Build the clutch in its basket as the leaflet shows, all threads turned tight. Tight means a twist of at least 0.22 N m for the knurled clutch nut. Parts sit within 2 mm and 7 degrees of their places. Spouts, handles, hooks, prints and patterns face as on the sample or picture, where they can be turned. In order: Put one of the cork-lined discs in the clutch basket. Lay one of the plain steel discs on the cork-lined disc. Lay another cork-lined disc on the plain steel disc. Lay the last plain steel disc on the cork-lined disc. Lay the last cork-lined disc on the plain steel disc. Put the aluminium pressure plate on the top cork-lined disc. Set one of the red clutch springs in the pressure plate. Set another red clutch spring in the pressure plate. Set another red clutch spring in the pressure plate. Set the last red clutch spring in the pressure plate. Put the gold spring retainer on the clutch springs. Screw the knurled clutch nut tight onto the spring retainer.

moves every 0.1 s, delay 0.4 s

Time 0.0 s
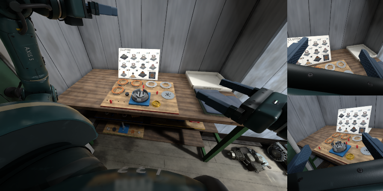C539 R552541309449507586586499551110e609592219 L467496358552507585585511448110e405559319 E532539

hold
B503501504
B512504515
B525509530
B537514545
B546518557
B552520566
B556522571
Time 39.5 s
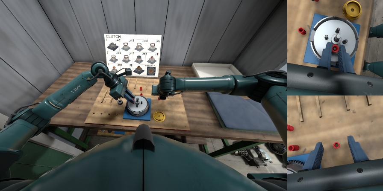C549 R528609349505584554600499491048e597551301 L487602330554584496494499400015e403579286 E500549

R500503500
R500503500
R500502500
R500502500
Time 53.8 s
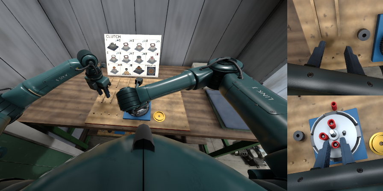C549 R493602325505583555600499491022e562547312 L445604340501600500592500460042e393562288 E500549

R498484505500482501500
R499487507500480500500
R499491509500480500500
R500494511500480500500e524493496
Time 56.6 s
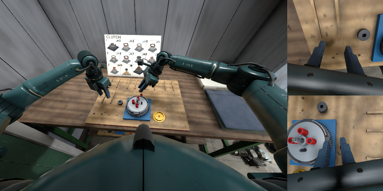C549 R497602351446584491483500598022e584550307 L445604340501600500592500460042e393562288 E500549

R500502501
hold
hold
R501507499
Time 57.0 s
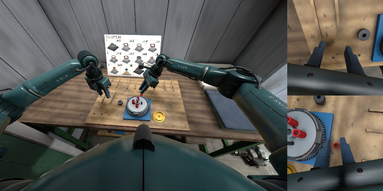C549 R498609354447584486474500597022e579555308 L445604340501600500592500460042e393562288 E500549

R502514498
R502515498
R501512499
R500510500
R500508500
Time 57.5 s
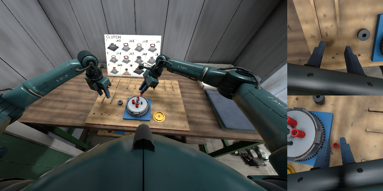C549 R498609354447584486474500597022e579555308 L445604340501600500592500460042e393562288 E500549

R500505500
hold
hold
hold
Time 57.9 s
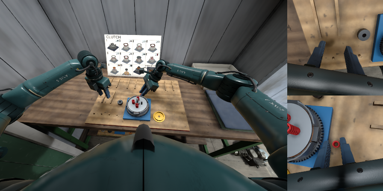C549 R498615353447584486474500597022e579558307 L445604340501600500592500460042e393562288 E500549

R500499500500500500488
hold
R500500500
hold
hold
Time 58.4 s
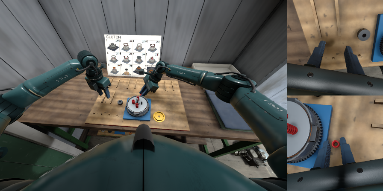C549 R498617353447584486474500597022e578559307 L445604340501600500592500460042e393562288 E500549

hold
R500496500
R500488500
R500474498500503500500
R500462494500509500500
R500457485499515499500
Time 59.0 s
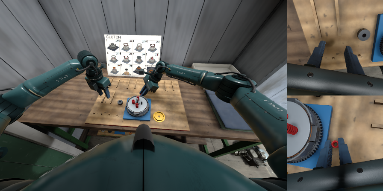C549 R498616353447584486474500597015e579559307 L445604340501600500592500460042e393562288 E500549

R501460472499517500500e533472492
R501470462499517500500
R501483458499515500500
R500492462499510500500
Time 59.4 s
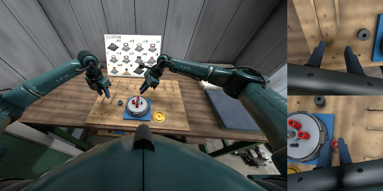C549 R498604351446584491483499599015e583554307 L445605340501600500592500460042e393562288 E500549

R500499472
R500501485
R500501494
hold
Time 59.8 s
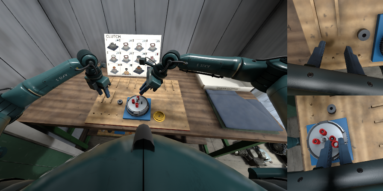C549 R498592336446584504507499600015e596543303 L445604340501600500592500460042e393562288 E500549

hold
hold
R501504499
R501508498501500500500
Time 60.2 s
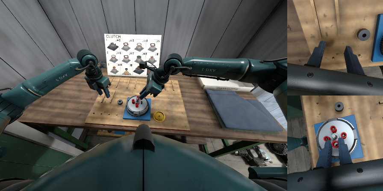C549 R498592330446584504508500600015e599541302 L445604340501600500592500460042e393562288 E500549

R501510498
R501510499
R500511500
R500513501
R500514500
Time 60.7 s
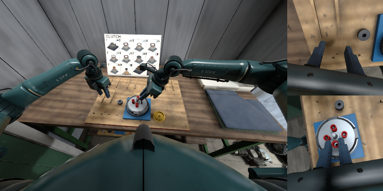C549 R499594329446584505508499600015e599542301 L445604340501600500592500460042e393562288 E500549

R500512500
R500507500
R500503500
R500502500500501499500
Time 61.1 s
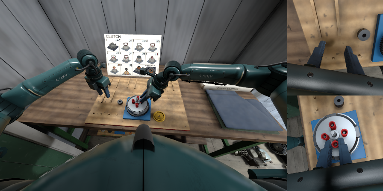C549 R499600329446584505508499600015e599545301 L445604340501600500592500460042e393562288 E500549

hold
hold
R501502499500499500510
R501502499500499500507
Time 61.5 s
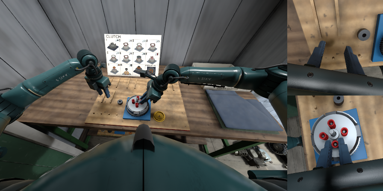C549 R499602330446584505508499600015e599546301 L445604340501600500592500460042e393562288 E500549

R500500500
hold
hold
hold
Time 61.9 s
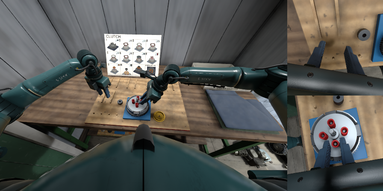C549 R499602329446584505508499600025e599546301 L445604340501600500592500460042e393562288 E500549

R500498500
R500488500500502500500
R502478499500504500500
R507480497500509500500
R513489495500515500500
R516499493500519500500
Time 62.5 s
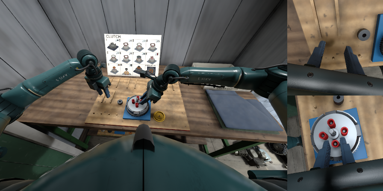C549 R499602329446584505508499600022e599546301 L445604340501600500592500460042e393562288 E500549

R516507492499520500500e515497490
R516511492499519500500
R516512492500519500500
R517512492500520500500
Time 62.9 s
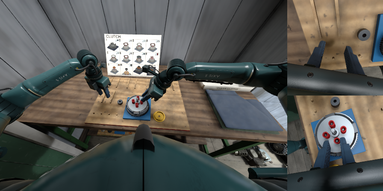C549 R502595328447584513522499598022e602542299 L446604340501600500592500460042e393562288 E500549

R517512492500520501500
R516512493500519501500
R516513493500519500500
R518515492499519500500
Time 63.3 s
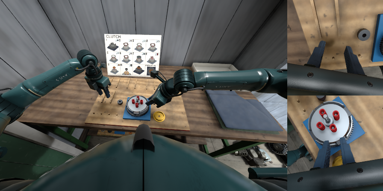C549 R509599325453584527549499587022e608543295 L445604340501600500592500460042e393562288 E500549

R518516491499517500500
R515515491500510500500
R511512493e507503492
R506507496
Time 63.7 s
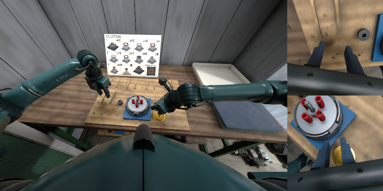C549 R516604322461583540572500570022e611549291 L445604340501600500592500460042e393562288 E500549

R502502499
hold
hold
R500502500500500500540
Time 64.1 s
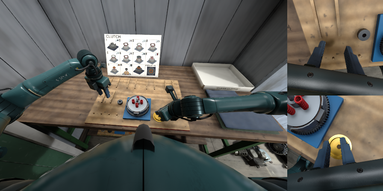C549 R523610318468583546582500557022e614553287 L445604340501600500592500460042e393562288 E500549

R500504501500500500540
R500506501500500500540
R500506501
R500506501
R500506501
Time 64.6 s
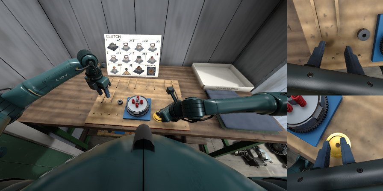C549 R523611318468583546582500557023e615553287 L445604340501600500592500460042e393562288 E500549

R500505500
R500505500
R500506500
R500507500
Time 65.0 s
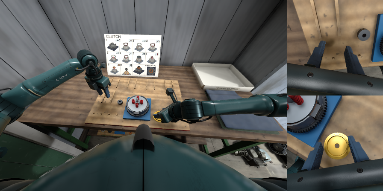C549 R523613318468583546582500557059e614554287 L445604340501600500592500460042e393562288 E500549

R500508500
R500509500
R500506500
hold
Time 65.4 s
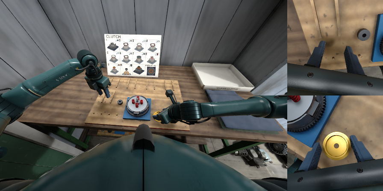C549 R523616318468583546582500558063e614556286 L445604340501600500592500460042e393562288 E500549

hold
R500501500500500500484
hold
hold
